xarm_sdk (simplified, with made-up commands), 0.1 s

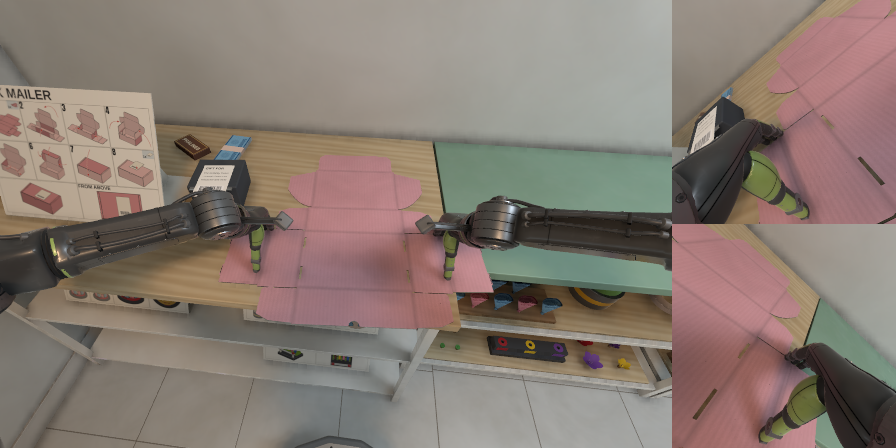R 539 -175 16, -4 0 -100, 100 5 -4, 96, tips 15 -12 123, 21 107 124, 4 109 125, -13 107 122, -28 104 102. L 509 224 17, -4 -2 -100, -100 -5 4, 96, tips 15 12 123, 21 -107 124, 4 -109 125, -13 -107 122, -28 -104 102. Base. Head 7 48. Camera 101 9 572, 66 8 -75, 12 -99 0
right.set_servo_cartesian([539.3, -174.8, 16.4, -177.6, -0.3, 92.8])
right.set_gripper_position(850)
right.move_thumb(15.0, -12.0, 123.1)
right.move_index(20.9, 106.7, 123.8)
right.move_middle(4.3, 109.0, 124.9)
right.move_ring(-12.5, 106.7, 121.6)
right.move_little(-28.2, 104.4, 102.2)
left.set_servo_cartesian([509.5, 223.5, 16.7, 177.5, -0.8, -87.0])
left.set_gripper_position(850)
left.move_thumb(15.1, 12.0, 123.1)
left.move_index(21.2, -106.8, 123.8)
left.move_middle(4.4, -108.6, 125.0)
left.move_ring(-12.5, -106.9, 121.5)
left.move_little(-28.1, -104.4, 102.2)
base.move(0.0, 0.0, 0.0)
head.move(6.9, 48.1)

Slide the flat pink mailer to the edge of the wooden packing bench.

right.set_servo_cartesian([502.8, -169.0, 11.8, -176.1, -0.2, 92.0])
right.move_thumb(14.9, -12.0, 123.1)
right.move_index(21.1, 105.6, 124.3)
right.move_middle(4.2, 101.5, 126.7)
left.set_servo_cartesian([483.1, 231.0, 12.4, 176.4, -0.5, -87.9])
left.move_index(21.1, -105.7, 124.2)
left.move_middle(3.4, -101.7, 126.3)
